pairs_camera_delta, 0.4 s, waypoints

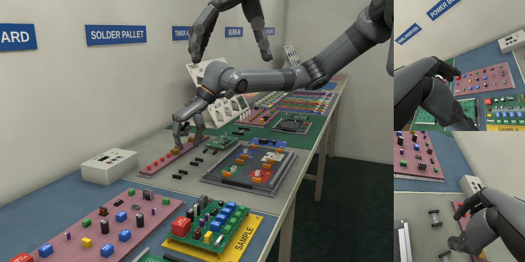R -27 36 957, 1 96 28, -95 9 -29, 18, tips 17 22 123, 26 71 125, 6 43 75, -13 41 67. L 59 -131 553, 1 96 29, 100 0 -3, 96, tips 17 13 122, 29 -106 123, 6 -107 125, -18 -107 121. Base. Camera 401, -1 -96 -30

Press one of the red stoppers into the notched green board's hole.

R: position x=-108 y=+15 z=-21 rotation rx=+0.5 ry=+8.7 rz=+3.0 grip=+1 thumb thumb_x=+0 thumb_y=+0 thumb_z=+0 index index_x=+0 index_y=+0 index_z=+0 middle middle_x=+0 middle_y=+0 middle_z=+0 ring ring_x=+0 ring_y=+0 ring_z=-1 | L: position x=+0 y=+0 z=+0 rotation rx=+0.1 ry=+0.0 rz=+0.0 | base forward=+0 left=+0 turn_left=+0.0
